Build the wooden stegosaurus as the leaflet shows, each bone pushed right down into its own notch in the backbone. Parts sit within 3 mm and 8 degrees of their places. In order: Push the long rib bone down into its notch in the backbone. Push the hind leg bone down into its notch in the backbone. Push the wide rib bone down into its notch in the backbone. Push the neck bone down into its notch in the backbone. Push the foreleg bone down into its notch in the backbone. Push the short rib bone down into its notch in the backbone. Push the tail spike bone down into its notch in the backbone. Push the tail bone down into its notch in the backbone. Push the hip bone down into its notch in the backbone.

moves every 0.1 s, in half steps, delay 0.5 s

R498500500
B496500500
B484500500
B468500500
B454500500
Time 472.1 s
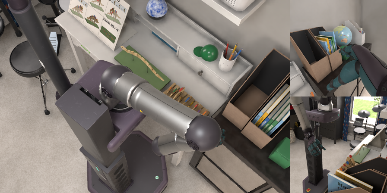C564 R567805358549560563587468462096t515488623i521606624m504606625r487607622l472604602e541703318

B444500500
B439500500
B439500500
B445500500
B455500500
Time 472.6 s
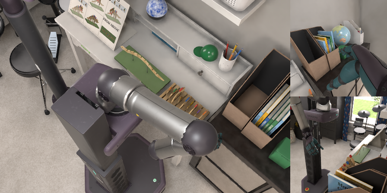C564 R560805350549560563587468462096t515488623i521606624m504606625r487607622l472604602e534703309

B469500500
B485500500
R504500507
hold
hold
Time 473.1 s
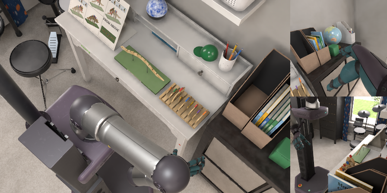C564 R541804327549560563587468462096t515488623i521606624m504606625r487607622l472604602e516703287

hold
hold
hold
hold
hold
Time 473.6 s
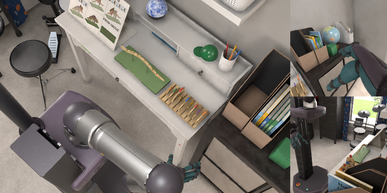C564 R539805325549560563587468462096t515488623i521606624m504606625r487607622l472604602e514703285

hold
Ri498500500m500487500r500495501
Ri496500500m500461491r500472499l501485506
Ri495500500m501443468r501440477l505454502
Rm502452453r502440452l507436478
Ri498500500m502475459r504464447l506451454
Rl504479458
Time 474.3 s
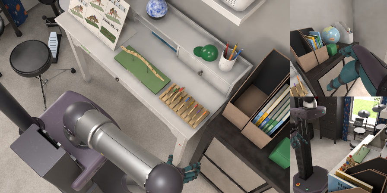C564 R539805324549560563587468462096t515488623i521606624m504606625r487607622l472604602e514703284

Rm501499492r500500487l501499476
Rm500500498l500501492
R502494508t500509501i499491501r500500499
R508482527501504504500t500512501i499489501
R519466551502508508500t500514501i500487501
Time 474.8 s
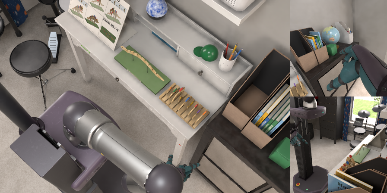C564 R539805324549560563587468462071t515488623i516604624m506544578r490540573l478537574e514703284

R529448578503516514500t500512500i500487500l501501500
R536438595504520520500t500513500i500487500
R538432604505524525500t500513500i500488500
R537430607506526527500t500513500i500488500
R535430607506528529500t500511500i500488500
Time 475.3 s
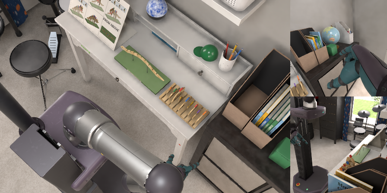C564 R540803326549561562587469461057t515497624i515596625m506543574r490540566l478538560e514700287

R534432603506530529500t500509500i500488500
R536432603507530531500t500508500i500488500
R535432601507530531500t500509500i500489500
R536430605508530529500t500510500i500495500e419402609
R534430603508528527500t500502499i500497499e420420596
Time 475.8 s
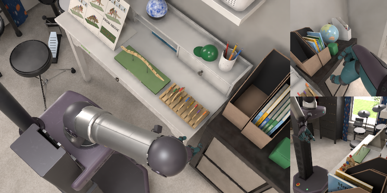C564 R548791345549566557583484447029t515516624i515577625m506543574r490540566l479539560e514680305

R533434599507524523500t501514496i503484495m500500498r500500498l500500498e429440578
R531440588506520519500t500501500i500498500m500500499r500500499l500499500e444458563
R523452571505514515500t501514496i502488496m500500498r500500498l500500499e462474543
R517466550t499495502i498508503m500500501r500500501l500500501e477486527
R508480527501504506500t500503499i500498499r500501500e488494513
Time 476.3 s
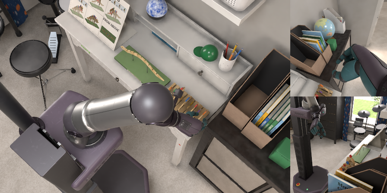C564 R556778366546573551572503431009t515529624i515562625m506543574r490540566l479539560e501658328

Rt499494503i498508503r500500501
Ri499505501
Rt500497501
R500500498
hold
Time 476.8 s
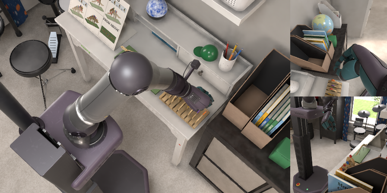C564 R562768381543576548563513423000t515537623i516555624m506543573r490540565l479539559e493652338

R500504498
R498514498e500514502
R498528498e498530500
R498544498e498546500
R498556498e504556501
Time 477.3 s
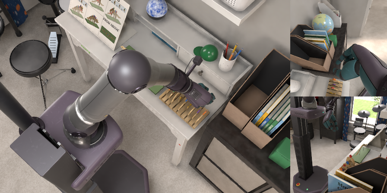C564 R562767382542577548562514423004t515533624i515561625m506544574r490540566l478539560e493652338

R500564498e511560502
R500564498e511560502
R500560498e506558501
R498552498e498554500
R498550498e498554498
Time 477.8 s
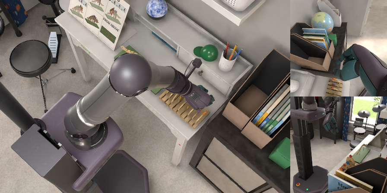C564 R562773382542577548562514423004t515533624i515561625m506544574r490540566l478539560e494659338

R498552498e498554500
R498554498e500554500
R500554498e500554500
R498552498e498554500
R500552498e498554500
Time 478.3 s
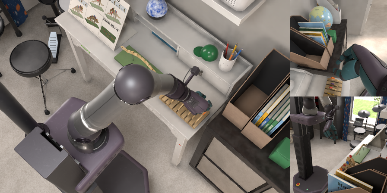C564 R562786382542577548562514423004t515533624i515561625m506544574r490540566l478539560e495670338

R498554498e500556500
R498554498e500556500
R498552498e498554498
R500546498e491550498
R500534498e487540499
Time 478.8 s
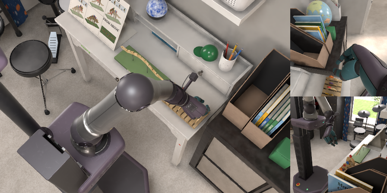C564 R562797382542577548562514423004t515533624i515561625m506544574r490540566l478539560e495682338

Re489524498
hold
R498502498
hold
hold
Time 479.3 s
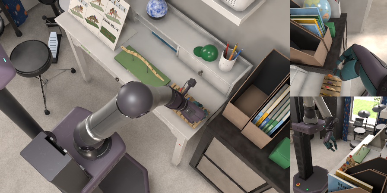C564 R562807382542577548562514423004t515533624i515561625m506544574r490540566l478539560e494692338

hold
hold
R503524504502500498500
R506552507504502497500
R513588512509502494500
R515608515511502492500
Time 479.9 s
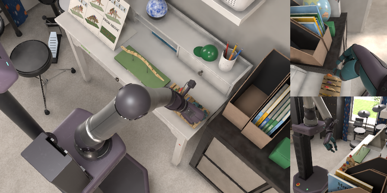C564 R562808382542577548562514423004t515533624i515561625m506544574r490540566l478539560e493694338

R518614517512502489500e622612509
R516608519510500490500
R514588518
R512566516
R506538511
hold
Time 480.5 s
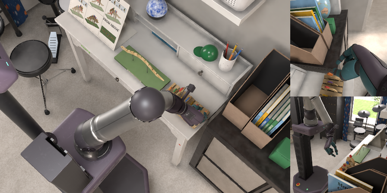C564 R564822384545573550562515423004t515533624i515561625m506544574r490540566l478539560e511707340

hold
R498500498
hold
hold
hold
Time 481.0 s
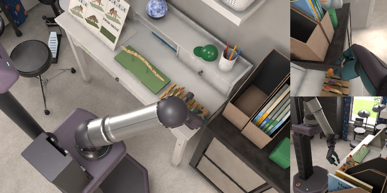C564 R567837388548570553563515423004t515533624i515561625m506544574r490540566l478539560e523721342

hold
R498498498
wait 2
R504510507
R512522516
R517532523
R517532523
R512526520
R510520516
R506512511
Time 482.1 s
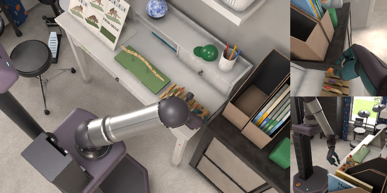C564 R568838388548570553562515423004t515533624i515561625m506544574r490540566l478539560e524722343

R503506505
hold
hold
hold
Rt500504500i501495500
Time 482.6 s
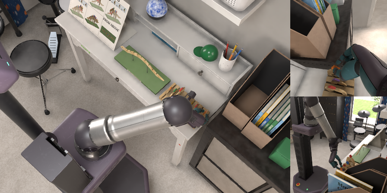C564 R571844393548570553562515423004t515533624i515561625m506544574r490540566l478539560e527728346

hold
Rt500504500i501495500
Rt500504500i500495500
Rt500504500i500495500
Rt500499500
R500492498t500504499i501496498m500500499
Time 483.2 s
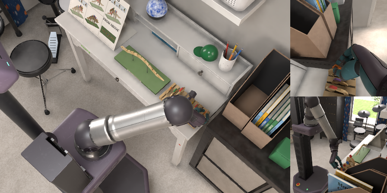C564 R571845393548570553562515423000t515535624i516558626m506544574r490540566l478539560e527729346

R499482496t501508497i502492496m500500497r500500497l501500497
R503460495t501513496i502491496
R505436493t501511496m500500497r500500497
R506420491t501511496i501490496m500500497r500500497l501500497e458434476
R506414491i501489496m500500497r500500497
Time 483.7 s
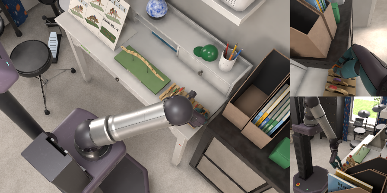C564 R571844393548570553562515423000t515536625i516553626m506544574r490540566l478539560e527728346

R506430491t501510497m500500497
R503456495m500500497r500500497l500500498
hold
Rm500500497r500501497l500500498
hold
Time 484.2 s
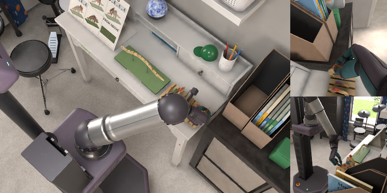C564 R572833392548570553562515423000t515539624i516553625m506544569r490540561l479539555e521718343

Rm500500497l500501499
R498494498
R500468498m500501498r500501499l500501499
R500440498
R494412501500502498500
R484402512r499501499l500501499
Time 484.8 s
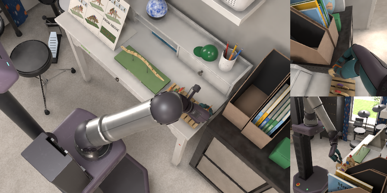C564 R573827391548570553562515423000t515538624i516553625m506544565r490541558l479539552e517714342

R462412533
R441434557498500498500e450460523
R418464578497500496500
R405486591
R398500597497500496500
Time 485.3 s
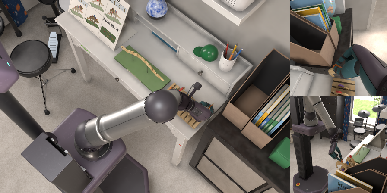C564 R573818391549570553562515423000t515538624i516553625m506545563r490541557l478541551e508705341

R394506600497502496500
R394510600497502496500
R394510600497502496500e507534591
R394510600497500496500e505538593
R394510600495500497500
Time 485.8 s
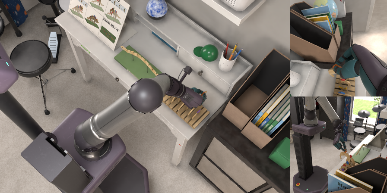C564 R560808405550570552562513423000t515538624i516553625m506545563r490542556l478541551e502700350

R394510600495500497500
R394510600497500496500
R394510600497500496500
R396510599497500496500
R396510597497500496500t503511496i502490496r500501500e462558600
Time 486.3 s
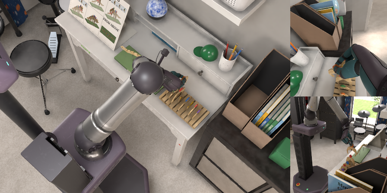C564 R539810426552570550562509422000t515538624i516553625m506545563r490542556l478541551e503707368

R396510597497502496500e457560597
R396510597
R398512597497500496500
R399522595
R408534587
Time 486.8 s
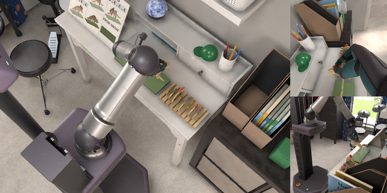C564 R518812447554570547561506421000t515538624i516553625m506545563r490542556l478541551e497716390

R426550569500500498500
R451560547
R472560524
R488550509
R496530501
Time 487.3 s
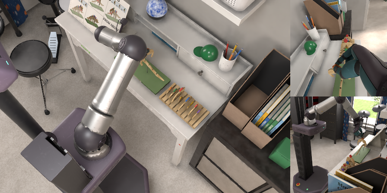C564 R497815467556570545561503421000t516539624i517553625m506545563r490543556l478541551e486729408

hold
hold
hold
hold
hold
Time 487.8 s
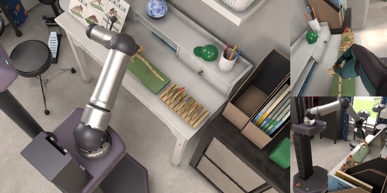C564 R488826476556569545561502421000t516539624i517553625m506545563r490543556l478541551e480740416

R501498496
R503498495
hold
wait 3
R499500496
R497500495
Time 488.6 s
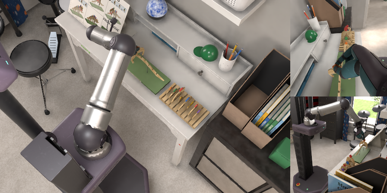C564 R489827476556569545561502421000t516539624i517553625m506545563r490543556l478541551e480740416

R496502493
R497504495
R499510496
R502514498
R502516498
R502516498
R500514498
R500512498
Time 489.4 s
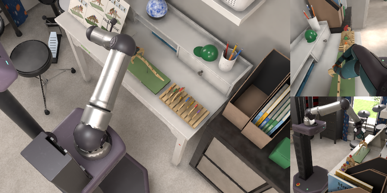C564 R488828475556569545561502421000t516539624i517553625m506545563r490543556l478541551e480740416

R500512498
R501512496
R501514496
R501512496
R500508498
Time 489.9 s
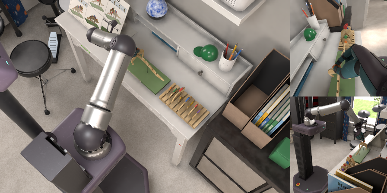C564 R488832475556569545561502421000t516539624i517553625m506545563r490543556l478541551e480743417

hold
R500500498
hold
hold
Rt501505498i501495498
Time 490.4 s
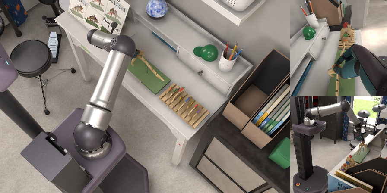C564 R488835475556569545561502421000t516539624i517553625m506545563r490543556l478541551e479745418

Rt499500500i499500500
Rt500498500i500502500
Rt500496500i499504500
Rt500496500i500504500
hold
Rt500499500i500503500m500500502r500499504l500499501
Rm500499507l501498505
R496490493t499499500i499502500m500499505r500498507l500499504
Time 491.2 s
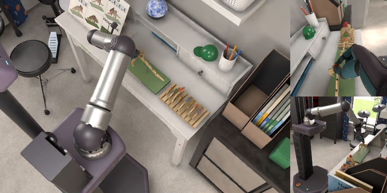C564 R488835475556569545561502421000t516537624i517555625m506545563r490543556l478541551e479745418

R488476484m500499507l500499503
R485460479m500500505r500500503l500500502
R490450473m500500505r500500502
R511454463502500502500r500500502l501500502
R538468445m500500502
